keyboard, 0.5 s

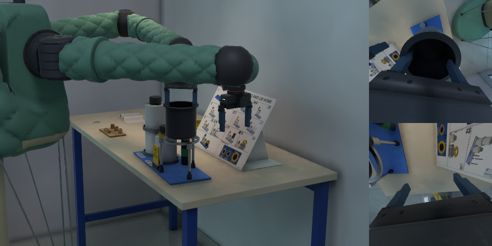R 187 516 2024, 0 100 0, 82 0 58, 110. L -12 442 1994, 0 100 0, -99 0 17, 85. Base. Camera 697, 0 24 97, 100 0 0

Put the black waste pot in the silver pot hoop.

L> d1 f41 w1 z3
